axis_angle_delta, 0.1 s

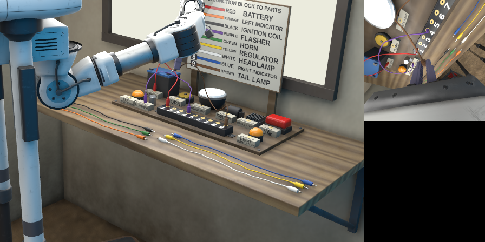R 756 261 203, -14 8 -99, -46 -89 -1, 10. Base. Camera -218 -1372 727, 49 80 -36, 86 -51 5

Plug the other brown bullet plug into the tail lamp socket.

position: 3.2 -3.4 2.4; rotation: -0.35 -0.70 0.62 10.5; gripper: 0.0
base: 0.0 0.0 0.0
